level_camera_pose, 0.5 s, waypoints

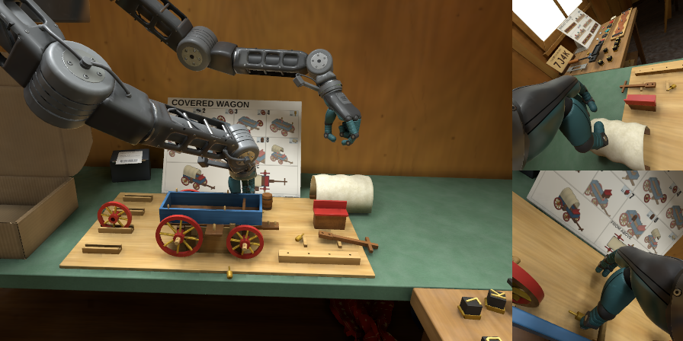R -30 443 863, 5 100 -1, 6 1 100, 84, tips 15 -3 124, 24 96 125, 6 96 125, -10 40 66. L 230 294 943, 0 100 -2, -63 1 78, 11, tips 17 -29 106, 18 -65 107, 6 -43 74, -10 -40 66. Base. Camera 1308, 1 37 93, 100 -3 0
R493611466505600499506501600084t500500500i500500500m500500500r500500500 L557574486500600498437501578011t500500500i500500500m500500500r500500500 B500500500

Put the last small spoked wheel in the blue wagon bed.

R492615464505600499506501600084 L557574486500600498437501578010
